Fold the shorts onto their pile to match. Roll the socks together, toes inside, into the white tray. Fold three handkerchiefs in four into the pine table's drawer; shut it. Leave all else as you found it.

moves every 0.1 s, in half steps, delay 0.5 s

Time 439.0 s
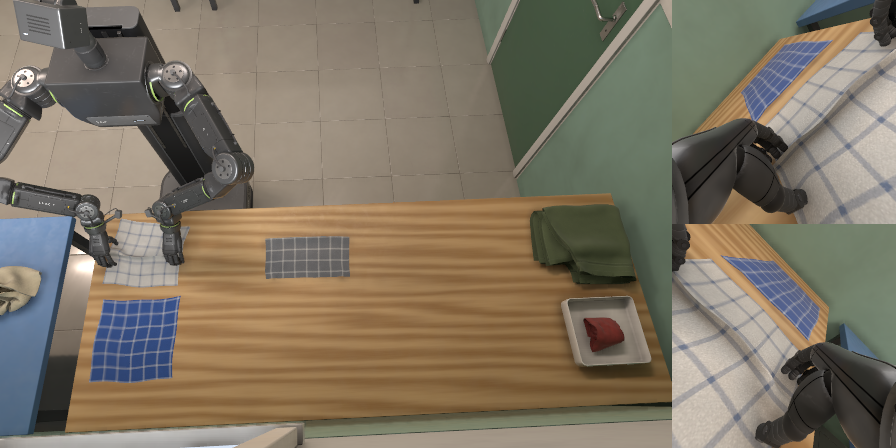C568 R309856368500600500506500400063t513502604i518577605m503578605r489577602l477579590e245770398 L363856369500600500507500600047t513487605i518427606m504428605r489428602l477427592e428772405

Rm500497500 Lt500509500r500491500l500493499
Rm500496500 Lt500508500i500495500m500494501
Lt500506500i500496500m500495501l500497499
hold
Ri500499500m500496501r500499500l499502499 Lt500500499m500497501r500501500
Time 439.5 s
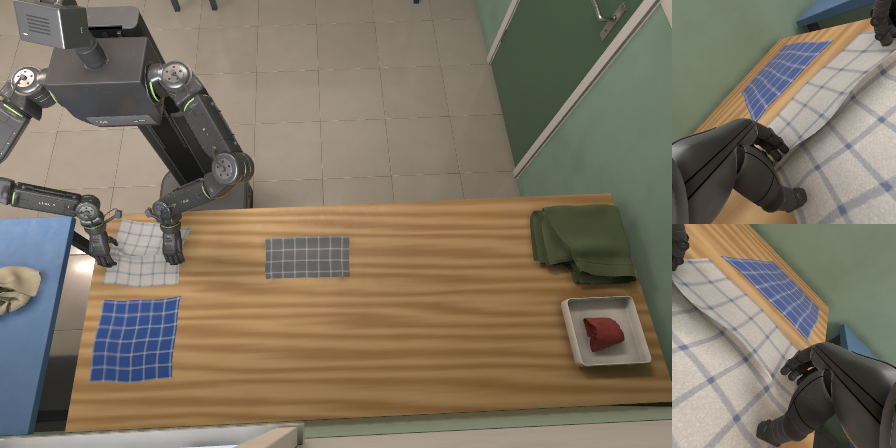C568 R309856368500600500506500400059t513504604i518575605m503577605r489576602l478574592e245770398 L363856369500600500507500600048t513490605i518429605m504430605r489430602l477428592e428772405

Lt500494500i500502500m500501500r500505500l500505501
Lt501483500i500508500m500504500r500506500
Lt501473497i500514499m500508499r500506500l500505501
Rt500502500i500499500m501496501r500498500l499502499 Lt501480498r500504500l500504500
Lt501488498i500509499m500508500r500507500l500507500
Lt500499500i500507500m500508501r500511500l500511500
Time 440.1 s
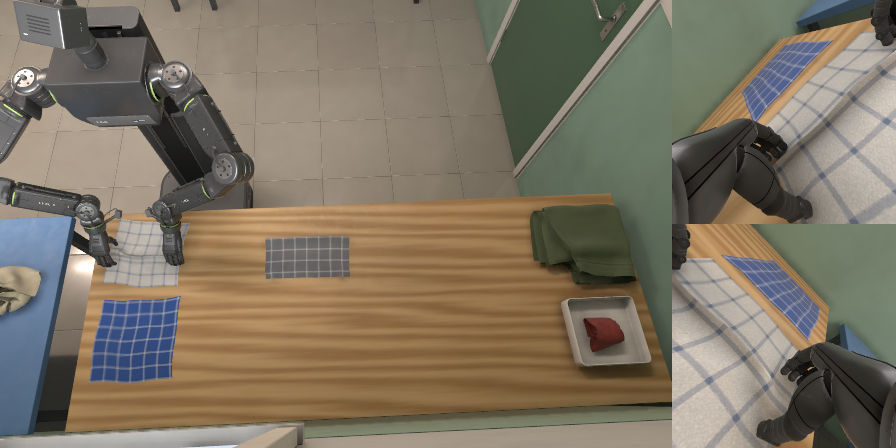C568 R309856368500600500506500400058t513504604i518575605m503575605r489576602l478574592e245770398 L363856369500600500507500600060t513498605i518424606m504426605r489425602l477424591e428772405

Ri500498500m500497500r500499500l500501499 Lt499502500i500505500m500506500r500509500l499507500
Lt499507501i500499500m500500501r500501500l500501500
Ri500499500 Lt499514502i500492501m500492501r500491500l500493500
Rl500501500 Lt500517502i500489501m500489501r500488500l500487500
Lt500515501i500489501m500488501r500490500
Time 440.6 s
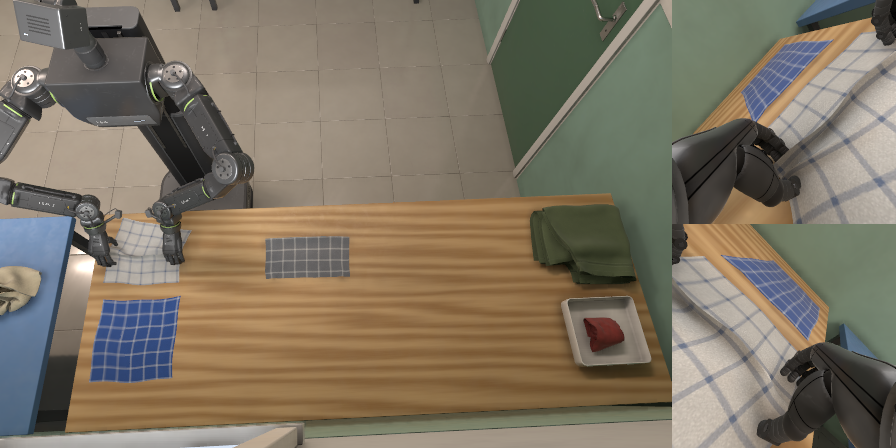C568 R309856368500600500506500400056t513505604i517574605m504573605r489574602l477572593e245770398 L363856369500600500507500600026t514474603i518436605m504435604r489433602l477432592e428772405

Rm500499501 Lt500512500i500491500m500490500
Rl499502499 Lt500508499i500493500
Rl499503499 Lt500503499m499495500l500499500
Rt499502500i500499500r500499500l500500499 Lt500497500i500499500m500499500r500503500l500503500
Rl500499500 Lt501485500i500507500m500504500r500505500l500506500
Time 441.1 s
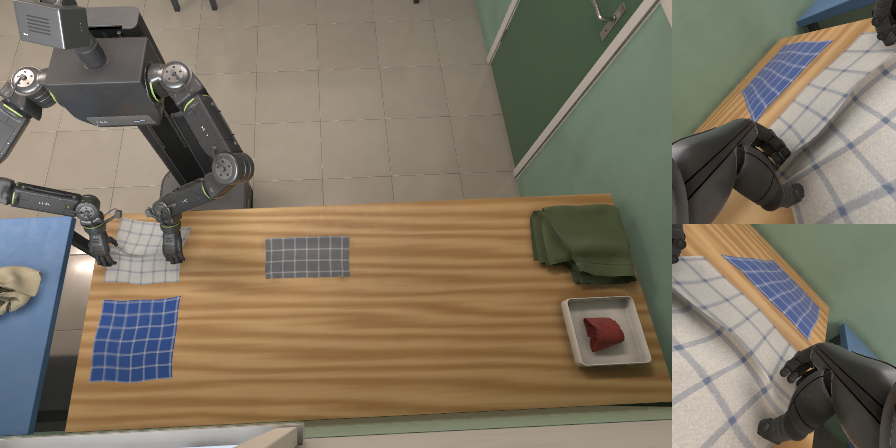C568 R309856368500600500506500400053t513506604i517572605m504572605r489573602l478570593e245770398 L363856369500600500507500600038t513485605i518434605m504434605r489433602l477431592e428772405

Rl499503499 Lt502472497i500515499m500509500
Lt500499500i500502500m500503501r500498500l500498499
Lt500492499i500506500m500504500r500501500l500500499
Rm499499501 Lt500488497i500510499m500507499r500507500l500506500
Lt501486497i500509499r500509500l500509500
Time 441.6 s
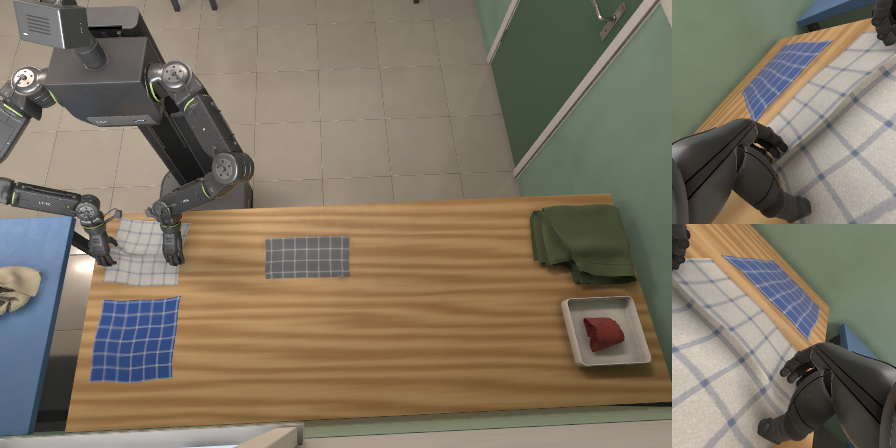C568 R309856368500600500506500400053t513506604i517572605m504572605r489573602l478571593e245770398 L363856369500600500507500600058t513496604i518426605m503425605r489428602l476426592e428772405

Lt500494499i500506499m500505500r500507500l500507500
Rl500499500 Lt500502501i500502500m500503500r500506500l500506500
Rm500499501l499503499 Lt499505502i500500501m500501501
Lt499505502r500504500
Ll500502500
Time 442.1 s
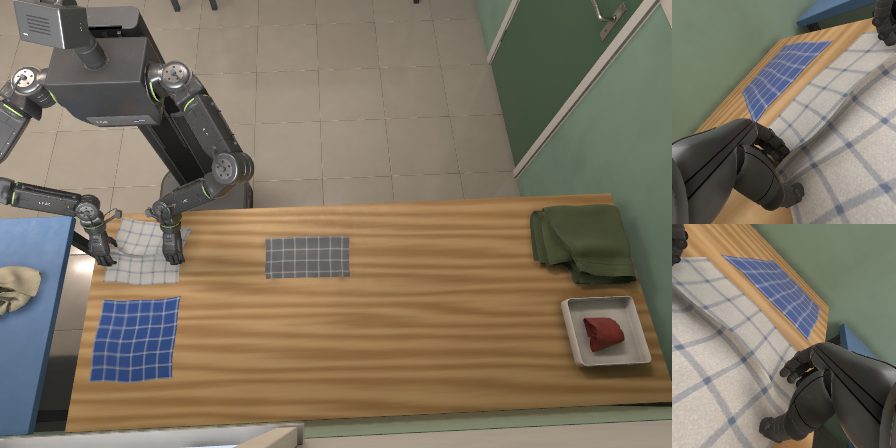C568 R309856368500600500506500400051t512507604i517571605m503571605r489572602l478570593e245770398 L363856369500600500507500600026t513475603i518437605m503435604r489435602l477434592e428772405

Lm500501500r500502500l500502500
Lm500502500r500502500
Rt500501500i500499500m500498500r500499500l500504499 Ll500502500
Rr500498500l499502499 Lt500502500l501500500
Rt500502500r500499500l500504499 Lt500503500r500498500l500498500
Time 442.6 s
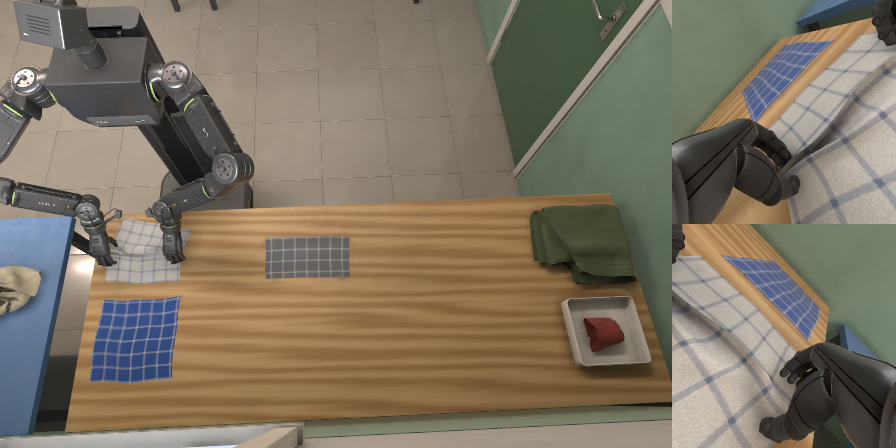C568 R309856368500600500506500400051t512508604i517571605m503571605r489572602l478569593e245770398 L363856369500600500507500600022t513474603i518441605m503439605r489443602l476441592e428772405

Rt501506500i500497500r500494500l500497499 Lt500504500r500496500l500496500
Rt501514499i500493500m500497500l500494499 Lr500496500
Rt501521497i500489499m500494500r500495500 Lt500503500
Rt501518497i500489499m500493500r500496500l500496500 Lt500501500
Rt500510498m500494500r500495500l500495500 Lt500496500i500502500r500504500l500504500
Rt500501500m500495500r500493500l500493500 Lt501488498i500505499m500503500
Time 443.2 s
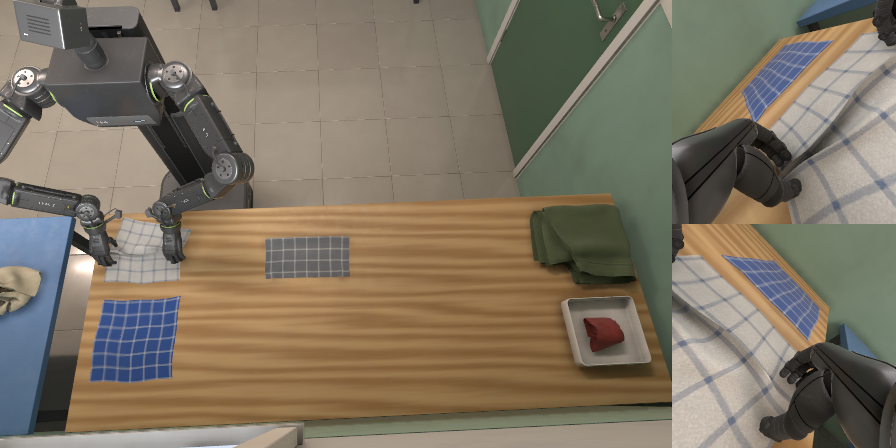C568 R309856368500600500506500400048t512509604i517570605m503571605r489570602l477573592e245770398 L363856369500600500507500600025t513478604i517441605m503441605r489444602l477441592e428772405

Rt499496501i500498500r500493500l500493500 Lt502481495i500509498m500505499
Rt500495502 Lt502483495i500510498m500505499r500503500l501503500
R500504504500500500500t500495502i500500501r500499500l500499500 Lt501490497m500504499r500503500
Rt500492502i500503501m500502501r500504500l500504500 Lt500500501i500502500m500502500r500503500l500503500
Rt499489501i500506501m500504501r500508500l500508500 Lt499504502i500500501r500503500l500503500
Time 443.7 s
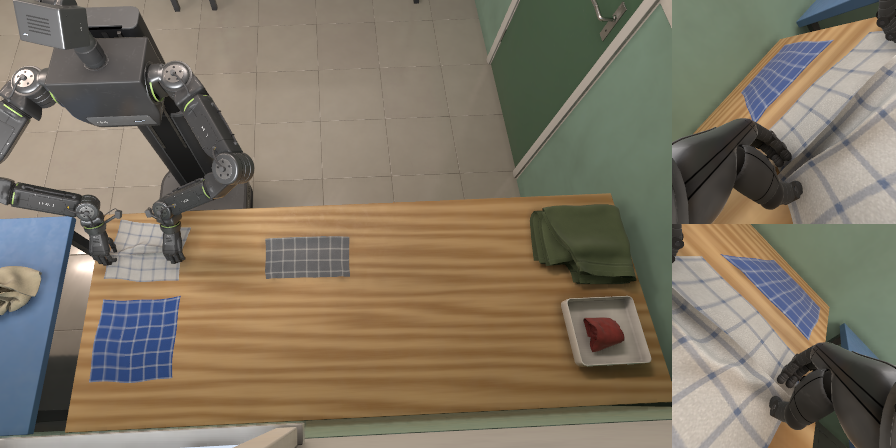C568 R309856368500600501506501400019t514529601i517559604m503563604r489563602l477564592e245770398 L363856369500600500507500600025t513479604i517441605m503441605r489443602l476441592e428772405

R499504503t499490501i500507501m500504501r500508500l500508500 Lt499506503m500501501
Rt500490501i500507501m500504501 Lt499506502i500499501r500502500l500502500
Rt500492500i500507500m500504500 Lr500502500l500502500
Rm500504501 Lr500503500l500503500
Rt500497500i501504500m500502501r500499500l500499500
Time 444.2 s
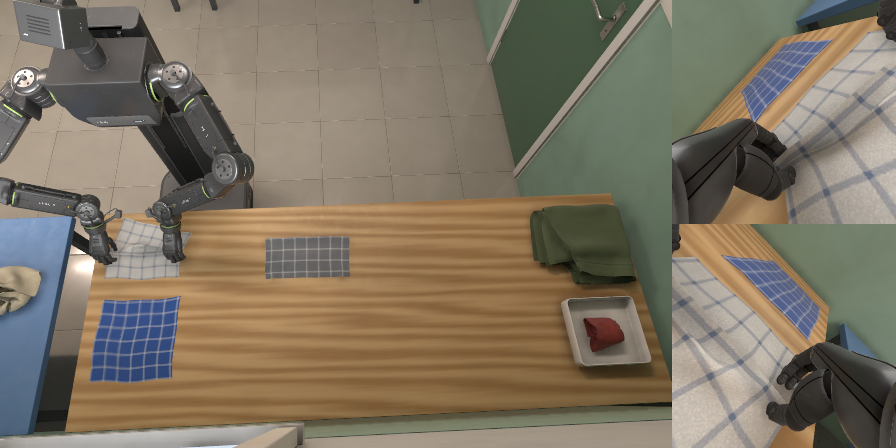C568 R309856368500600500506500400025t513522604i517559605m503562605r489559602l477561592e245770398 L363856369500600500507500600005t514464601i518449604m503446604r489448602l477446592e428772405

Rt500503500i501500500m500501500r500497500l500497500 Lt500502501r500500499l500500499
Rt501512499i500494500m500498500r500494500l500494500 Lt500504501i500497501m500498501r500495500l500495500
Rt501520497i500490499m500496500 Lt500506501i500495501m500497501r500492500l500494500
Rt502523495i499488498m500495499l500497500 Lt500507501i500495501r500492500l500492500
Rt501515497m500495500r500497500l500497500 Lt500507501i500494501m500497501
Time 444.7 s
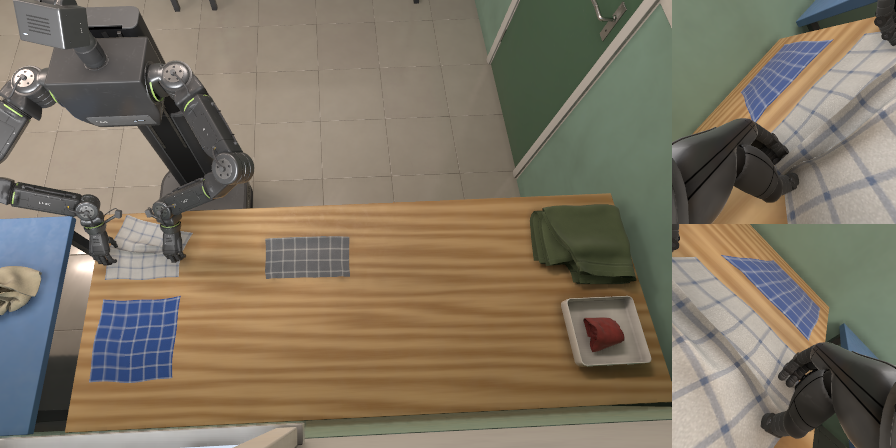C568 R309856368500600500506500400042t512511604i517566605m503565605r489566602l477567592e244770398 L363856369500600500507500600010t513471603i518449605m503447605r489451603l477450592e428772405

Rt500504500i500496500m500496500r500496500l500496500 Li500494501m500497501
Rt499496502r500495500l500495500 Lt500505500
Rt499494502r500495500l500496500 Lt500503500r500501500l500501500
Rt499494502i500502501m500500501r500498500l500499500
Rt499491502i500505501m500502501r500504500l500504500
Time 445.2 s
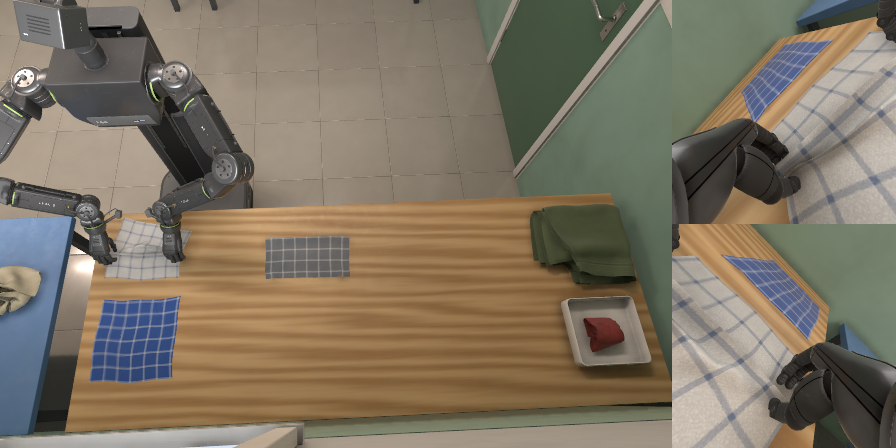C568 R309856368500600500506500400013t514533601i517556604m503560604r489560602l477561592e245770398 L363856369500600501507499600017t513476604i518446605m503445605r489444602l477442592e428772405

Rt499488502i500508501m500504501r500508500l500507500 Lt500498500i500499500m500499500r500503500l500503500
Rt500488502i500508501m500505501r500508500l500507500 Lt500492498i500503499m500502499r500506500l500506500
Rt500488501i500508501m500505501l500505500 Lt501487497i500506499m500503499
R501504502t500489501i501507501m500505501 Lt501486496i500507498m500504499
Rm500504501
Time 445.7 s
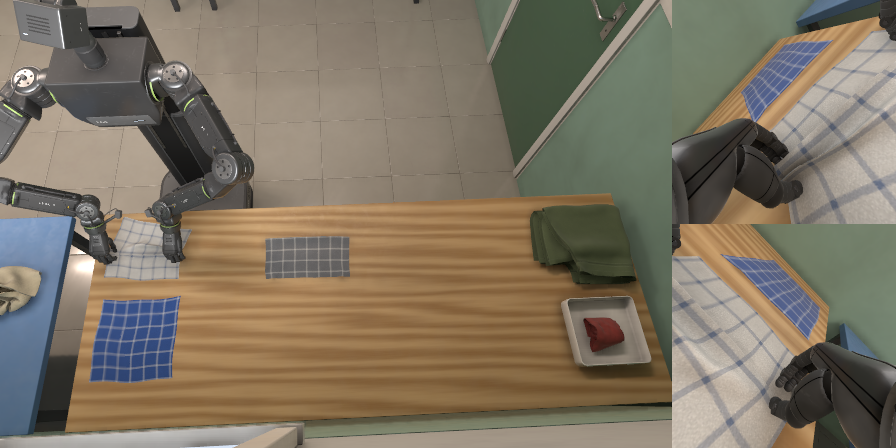C568 R309856368500600500506500400015t513529603i517554604m503558604r489554602l477557592e245770398 L363856369500600500507500600022t513479604i517444605m503444605r489444602l477442592e428772405

Ri501504501m500502501r500499500l500499500 Lt500497500i500503500r500501500l500501500
Rt500498500m500502501 Lt500500501i500501500
Rt501509499i500497500m500499500r500494500l500494500 Lt500501501r500502500l500501500
Rt501518497i500493499m500497499 Lt500502501m500501501r500502500l500502500
Rt502524494i500489498m500494499 Lt500502501i500500501r500502500
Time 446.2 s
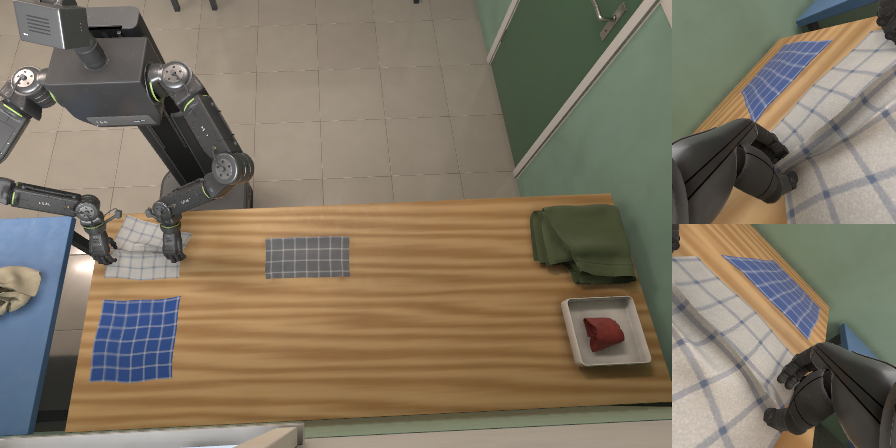C568 R309856368500600500506500400035t512515605i518562605m504563605r489563602l477565592e245770398 L363856369500600501507499600005t514467601i518450604m503448604r489450602l477448592e428772405

Rt501520495i500489498m500494499r500498500l500498500 Lt499503501m500500501r500501500l500501500
Rt501511497m500495499r500497500l500497500 Lt499504501i500498501m500499501r500497500l500497500
Rt500502500m500497500r500496500l500496500 Lt499505501i500497501m500498501r500495500l500495500
Rt500497502i500499500r500495500l500495500 Lt500503501m500499501
Rt499494503i500501501r500498500l500498500 Lt500503501i500497501
Rt499491503i500503501m500500501r500501500l500501500 Lt500502501i500498501l501500500
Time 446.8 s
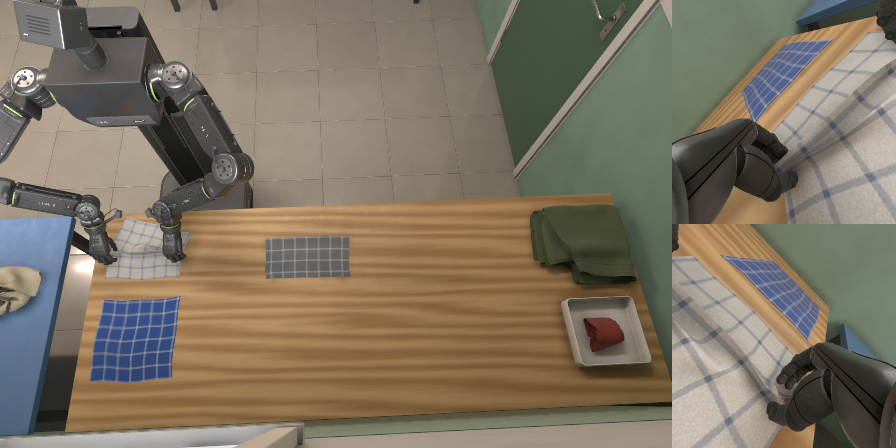C568 R309856368500600500506500400019t513528602i518557605m504560604r489558602l477559592e245770398 L363856369500600501507499600007t513469603i518450604m504449604r489452602l477450592e428772405

Rt499489503i500504502r500503500l500503500 Lt500497500i500501500m500501500r500506500l500506500
Rt499492502m500502501r500502500l500502500 Lt501491498i500504499m500502499
Rm500500501 Lt501485495i500507498m500504499
Rt500498501i500502501m500501501r500499500l500498500 Li500507498m500504499r500503500l500503500
Ri500501500r500496500l500497500 Lt501488495i500506498
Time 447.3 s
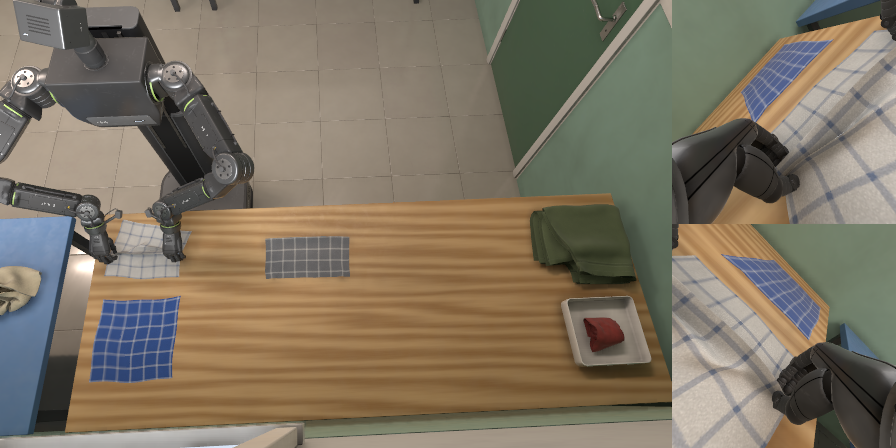C568 R309856368500600500506500400005t514535601i518551604m504555604r489553602l477554592e245770398 L363856369500600501507499600011t513472604i517450605m504448605r489448602l477446592e428772405

Rt501508498i500497499m500499500r500495500l500495500 Lt501490496
Rt502516495i500493498m500497499 Lt500492497r500501500
Rt502519493i500491497m500496499 L502504503500500500500
Rm500496499r500498500l500498500 Lt500490496i499507498m500504499r500501500l500501500
Rt501510496i499493498r500498500
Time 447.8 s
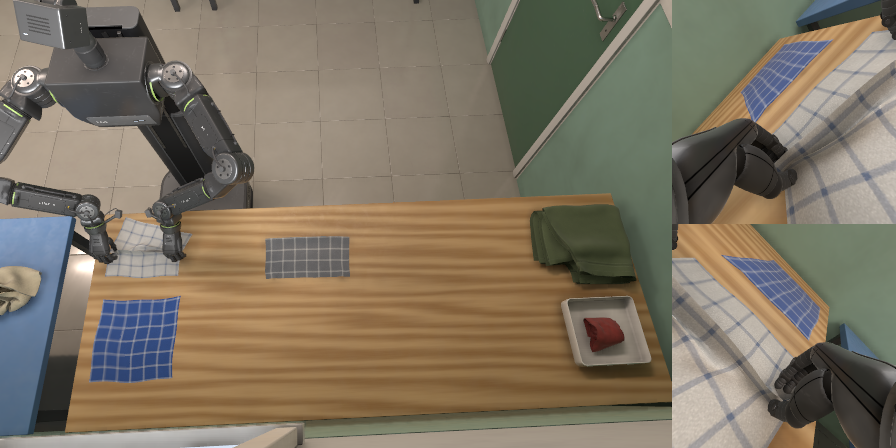C568 R309856368500600500506500400014t513526604i517552605m504555605r489555602l477556592e245770398 L363856369500600501507499600002t514466603i518452604m503450605r489453602l476452592e428772405

Li499506498
Rm500498500l500499500 Lt501487495i500508497m500505498
Rt501510496i500491498m500497500r500498500l500498500 Lt501486494i500509497
Rt501511495i500491497 Lt501485494
Rm500497499r500498500 L501504502m501505498r500501500l501501500
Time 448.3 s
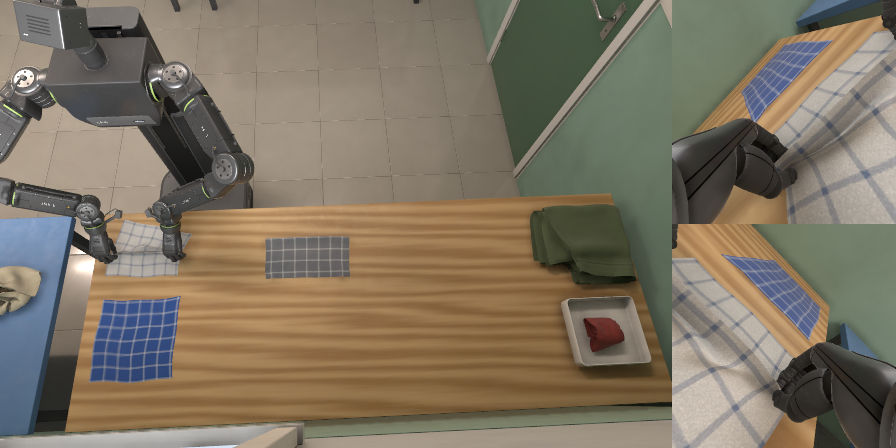C568 R309856368500600500506501400000t514538601i518549604m504551604r489550602l476551592e245770398 L363856369500600500507500600002t514466603i518452604m503450605r489455602l476453592e428772405

Rt501512495i499491497m500497499r500498500l501498500
Lt501485493i499510496
Lm500506498r500501500
Rt502513495i500490497m500497499r500499500l500499500
Rt502513494i500490496
Ri500489496m500496499r500499500
Rr500499500l500499500 Lt500485493l500501500
Rt501513494 L502504503
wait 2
R499496503499500498500t501514494 L502496503501500502500
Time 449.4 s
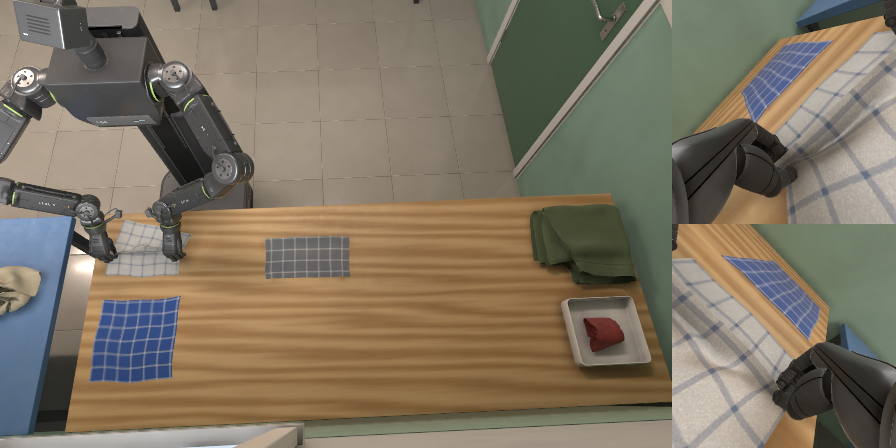C568 R309856368500600500506500400000t513538602i518548605m504548604r489545602l477547592e245770398 L363856369500600500507500600000t515465603i518452605m503452605r489457602l477455592e428772405

R499488503500500496500 L504488502499500503500
R499476503r500499500 L504476502499500506500
R498468504499500494500i499488496m500497499l500499500e484480505 L502468503500500507500i499511496
R498462504500500493500e484474505 L502462503500500507500
R498458504500498493500 L502458503501500506500
R499452506504498495500t501514493i498488495r500499500l500499500 L501452506503500505500e514468503
R497446511507498496500m500497499 L500448512508500505500e515458502
R497440518509498495500 L502440518508500505500
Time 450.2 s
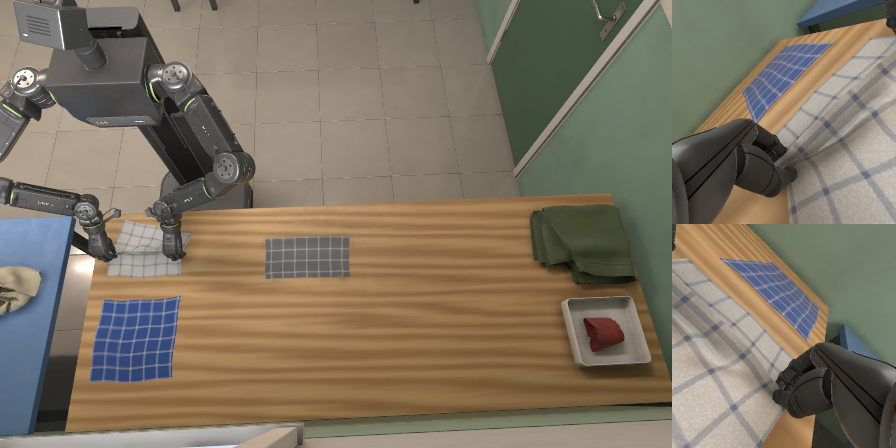C568 R309854368502600500506500400000t514539602i518548605m504547604r489544602l477546592e243770399 L363854369499600500507500600000t514464603i518452605m503454604r489457602l477456592e430772406

R497436525509498495500 L501436525509500504500
R497436530509500495500 L500436531509500504500
R499440533510500496500e480462513 L500440535509500504500
R498448534511498495500e483464511 L499448536510500505500
R499456536512496497500 L500454538512500504500
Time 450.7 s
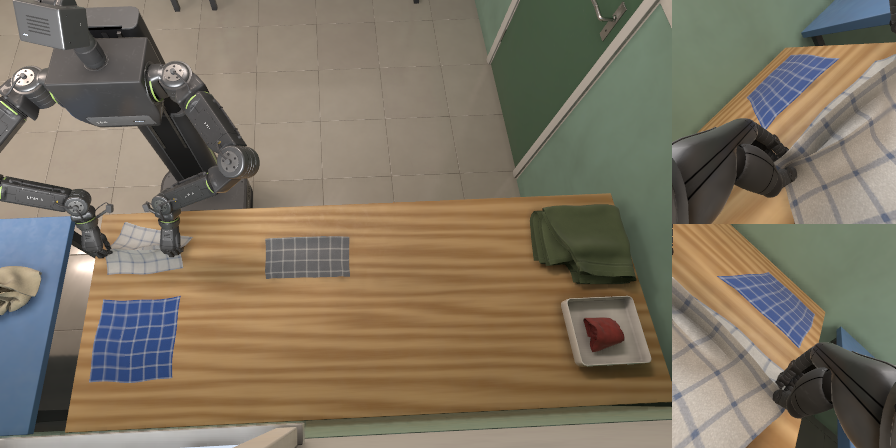C568 R309845369506600502507501400000t513538602i518547606m503547604r489543602l477544592e239763400 L363845370494600502507499600000t514464602i519452605m503454604r489457602l477456592e434766408

R499462540515496498500 L500462542517500504500
R498466543517496497500 L501466547518500503500
R497472542517496497500 L498472546517500504500
R499478536514496496500e491490512 L498478539514500503500e506480506
R499486524e497488507 L500486526
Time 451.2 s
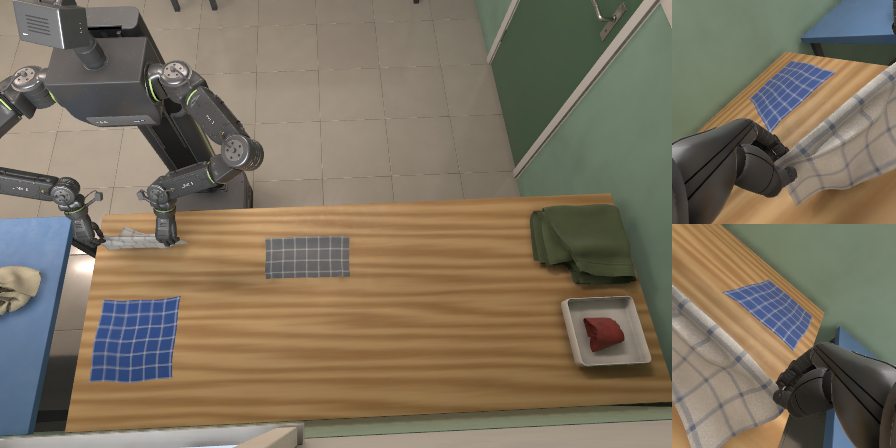C568 R308831376510599509508508401000t513538602i517548605m503547604r489542602l477544592e233754404 L363831377490599509507492599000t514464602i519452605m503454604r489457602l477456592e439757411

R499494514506498499500e499494503
Re498496501 L500498507503500501500
R501498502
hold
hold
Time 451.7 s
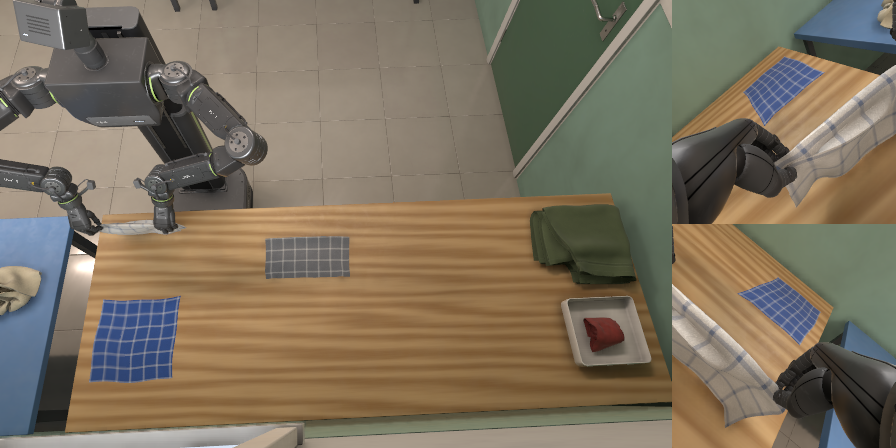C568 R308825384511597519511518402000t513539602i517548606m503547604r489542602l477544592e230751407 L363825385488597519508482598000t514464602i519452605m503454604r489457602l477456592e441754413

hold
L500500500
hold
L500500500
hold
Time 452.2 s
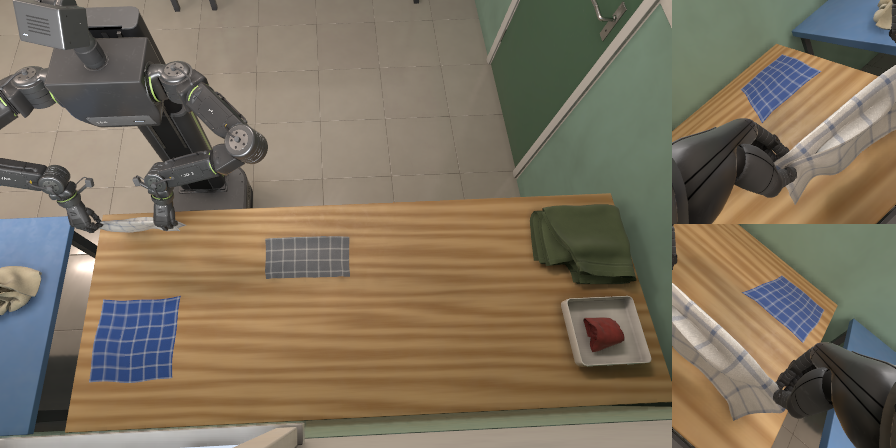C568 R308825385512597522512521403000t513539602i517548606m503547604r489542602l477544592e230750407 L363825387487597521508480598000t514464602i519452605m503454604r489457602l477456592e441752413

hold
hold
hold
hold
hold
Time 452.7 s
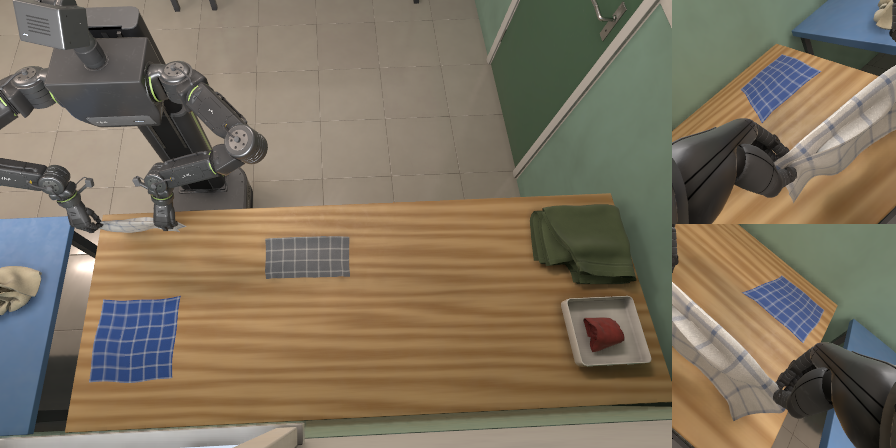C568 R308825385512597522512521403000t513539602i517548606m503547604r489542602l477544592e230750407 L363825386487597521508480598000t514464602i519452605m503454604r489457602l477456592e441752413

hold
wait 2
R500508500507498500500 L500508500509500499500
R499516498517496501500 L499516498518500498500
R498526497525494503500 L501526497527502498500
R499530494531494504500 L501530494529502498500
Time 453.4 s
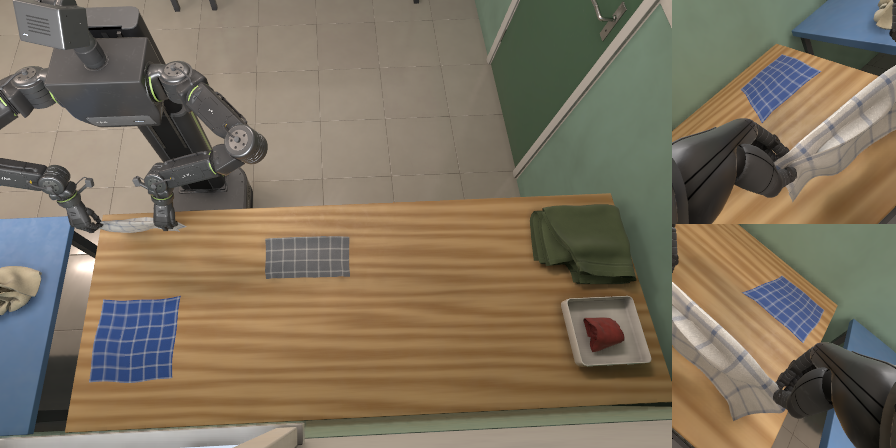C568 R308825385512597522512521403000t513539602i517548606m503547604r489542602l477544592e230750407 L363825386487597521508480598000t514464602i519452605m503454604r489457602l477456592e441752413

R499532491530494503500 L500532493531502500500
R502532487527496502500 L500532488528502499500
R502534477524496501500 L501534478523502500500
R502534468523496502500 L500534469521502499500
R501534460520496502500 L501534460521502499500
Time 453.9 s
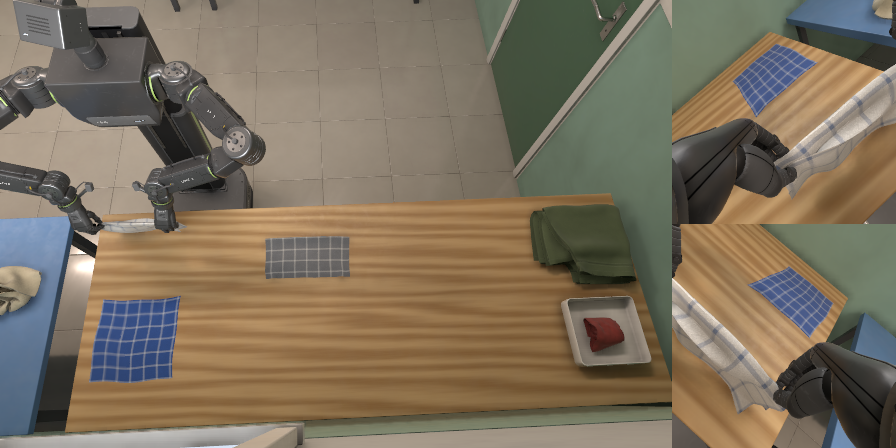C568 R308828385510594532514530406000t513539602i517548606m503547604r489542602l477544592e231750406 L363828386488594532508469595000t514464602i519452605m503454604r489457602l477456592e440753412

R502534457518498503500e537516472 L502536457519502500500e463518474
R503536458515498502500e542516472 L502536457516502499500
R502536461514498503500e541520475 L502536461512502497500
R501536464509498504500 L501536464511502495500
R501536464509500504500 L501534464510502496500
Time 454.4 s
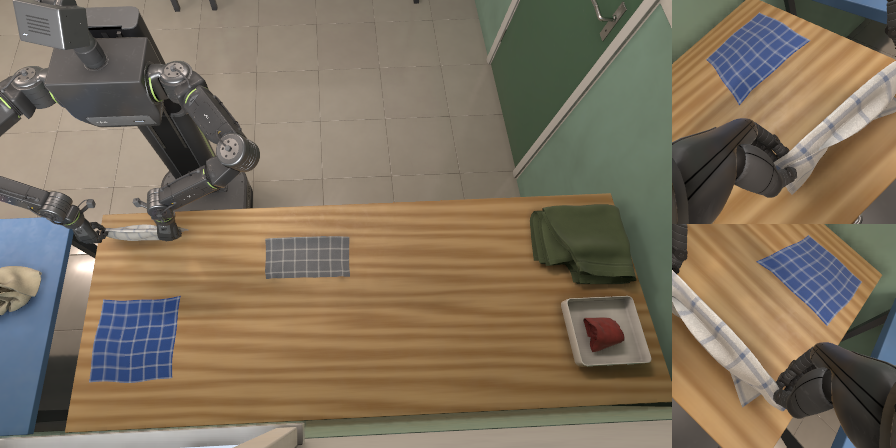C568 R308835381507586550516549414000t513539602i517548606m503547604r489542602l477544592e236751402 L363835382489586549509452587000t514464602i519452605m503454604r489457602l477456592e435755408

R501534464508500505500 L501534464510502496500
R501534464509500506500 L501534464510502496500
R501532464509498506500 L501532464509500495500
R501530464506498506500 L501530464506500494500
R501528464505500504500 L501528464504500495500
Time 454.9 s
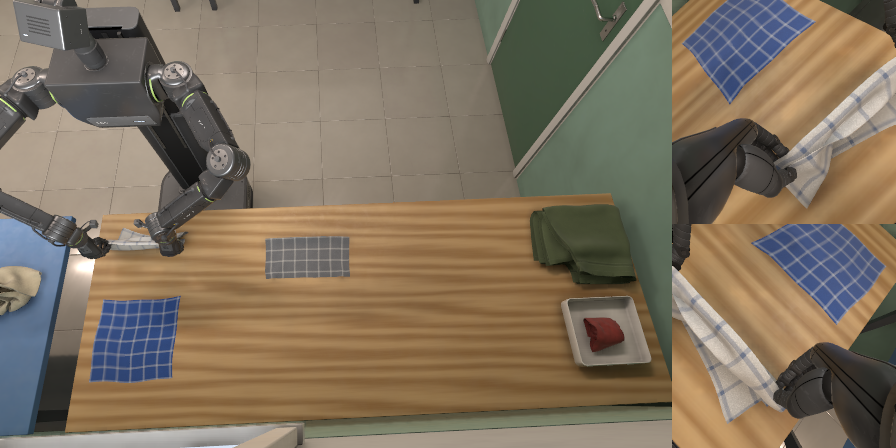C568 R308843372504580560517559421000t513539602i517548606m503547604r489542602l477544592e244755397 L363843374492580560510441580000t514464602i519452605m503454604r489457602l477456592e428759403

R502528466503500505500 L500528465504500495500
R502524468503500505500 L499524468502500496500
R500518474 L500520474502500496500
R502510485
R501504494499500503500
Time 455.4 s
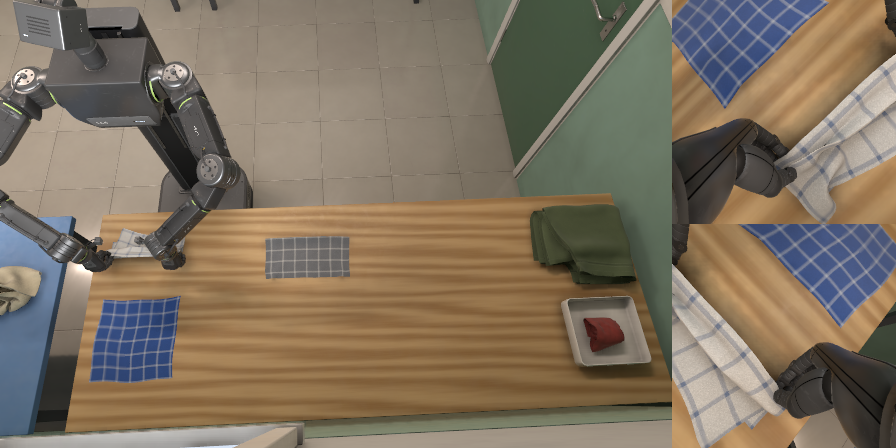C568 R309850364500576565515565425000t513539602i517548606m503547604r489542602l477544592e252762393 L364850365494576565509435576000t514464602i519452605m503454604r489457602l477456592e420765399

R500500500 L501500502499500498500
hold
hold
R500498500492500498500 L500498500490500499500t501487495i498510497
R500498500483502499500t502508496i500491496m500498499r500502500l500502500 L499498498481500500500t500489496i498509497m500502499e509484499
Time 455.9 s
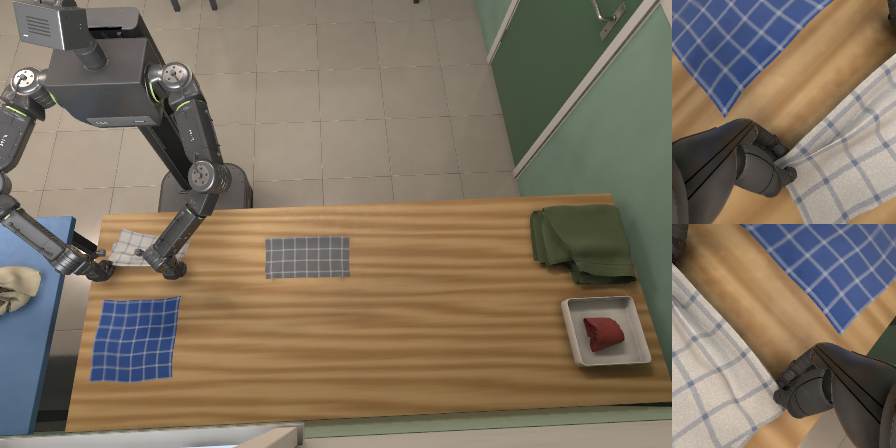C568 R309854358498574567513567427000t513539602i517548606m503547604r489542602l477544592e259767391 L364854360496574567507433574000t514464602i519452605m503454604r489457602l477456592e413770397

R499498498473502498500t501498500i500497498m500501500r500505500l500505500 L499496498472498501500t500493498i499507498m500501500r500499500l500498500
R500498500467502499500t500491502i500501500m500503501r500507500l500506500 L501496497467498499500t499501500i500502499m500498500r500495500l500495500
R499498498464502499500t500487503i500504500m500505501r500508500l500508500e480474503 L502496499464498499500t499508502i500497500m500494501r500492500l500494500
R502496499463502497500t500488502i500504500r500505500l500505500 L501496497462498500500i500498500m500496501r500494500l500494500
R502498499465502496500t500491501i500506500m500505500r500506500l500506500e479490508 L499496498465498500500t499511501i500493500m500493501r500492500l500494500
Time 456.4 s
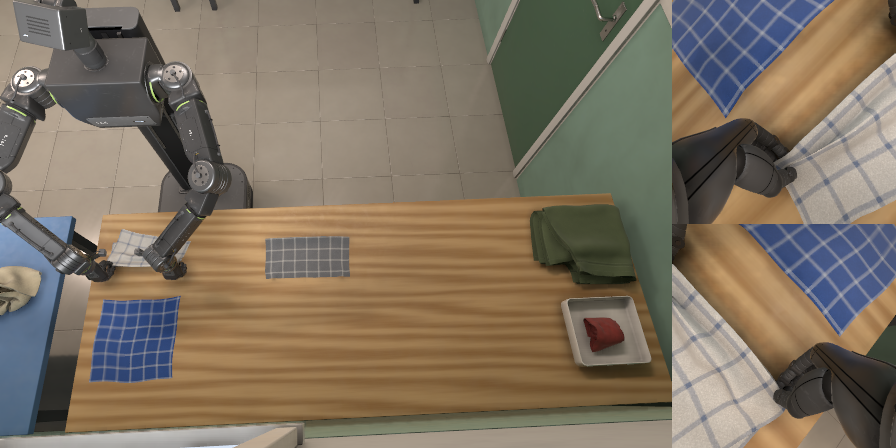C568 R309854358498577564513564424000t513539602i518548606m503547604r489543602l477544592e258766391 L364854359497577564507437577000t514464603i517452605m503454604r489457602l477456592e414769397

R502496499467502497500t500497500i500502500m500502500r500502500l500503500e477508512 L499496498468498501500t500504500i500498500m500498500r500497500
R501498497473502498500t500496500i500505500m500505500r500506500l500506500 L499498498472498501500t500507500i500494500m500494500r500493500l500493500
R501498497476502499500t500498500i500502500m500503500r500503500l500503500 L499500498477498500500t500501500i500499500m500499500r500498500l500497500
R501498494477500498500t500494500i500506500m500506500r500507500l500506500 L500498496478498502500t500506500i500493500m500493500r500493500l500493500
R502498496477500498500t500498500i500502500m500502500r500502500l500502500 L500496496478500502500t500501500i500498500m500498500r500499500l500498500
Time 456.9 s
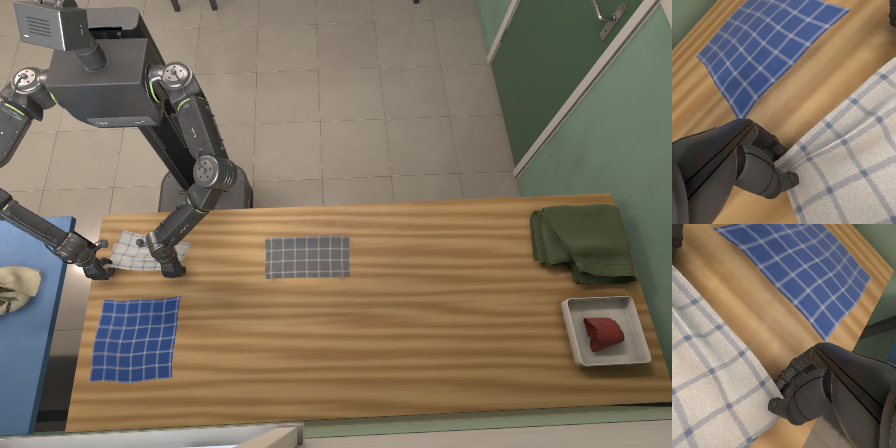C568 R309854356500589545512545411012t513527604i518551605m503552605r489551602l477553592e254762392 L364854358497590544505456590008t513471605i517450605m503449605r489450602l477449592e418765398

R501498497479500496500t500493500i500507500m500506500r500506500l500507500 L501496497479500501500t500507500i500493500m500493500r500494500l500493500
R500496500480502498500t500498500i500502500m500502500r500502500l500502500 L499496498479500501500t500502500i500499500m500499500r500499500l500498500
R499494503483502499500t500494500i500506500m500506500r500506500l500506500 L499494503482498502500t500507500i500494500m500494500r500493500l500493500
R500492507484502501500t500498500i500502500m500502500r500502500l500501500 L500492507484498501500t500501500i500499500m500499500r500499500l500499500
R501484513486500499500t500496500i500504500m500504500r500504500l500504500 L499484514487498498500t500505500i500495500m500495500r500495500l500496500
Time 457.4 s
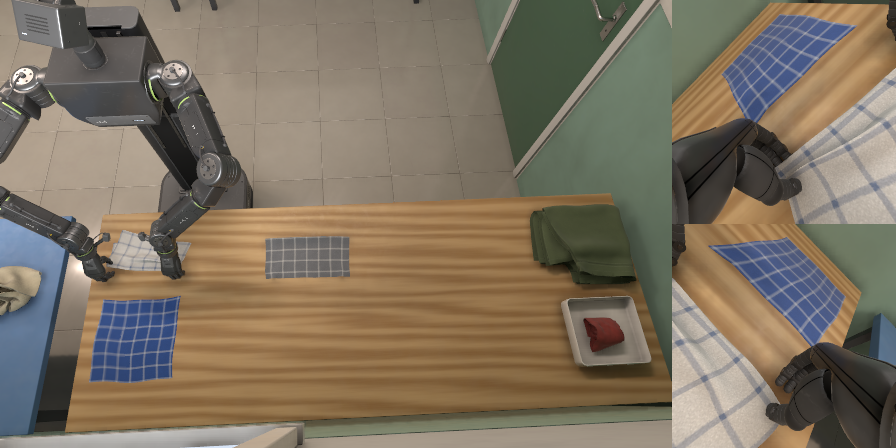C568 R309854354502596527512526404023t513521604i518557605m503558605r489558602l477560592e250763394 L364854356496596526504474596022t513478605i517443605m503443605r489442602l477441592e421764399

R500476523487500501500t500498500i500502500m500502500r500502500l500502500 L498478523488500496500t500501500i500499500m500499500r500499500l500499500e511490503
R499468533489500502500t500497500i500502500m500502500r500502500l500503500e483488506 L498468532488500496500t500504500i500497500m500497500r500497500l500497500e515486505
R498462539490500504500i500502500m500502500r500502500e483484506 L499462540489500497500t500502500e516484507
R500458545490500504500t500498500e485482507 L500456545491500496500t500503500i500498500m500498500r500498500l500498500
R500456545490500504500t500498500i500502500m500502500r500502500l500501500e480484510 L498456546491500496500i500498500r500498500l500498500
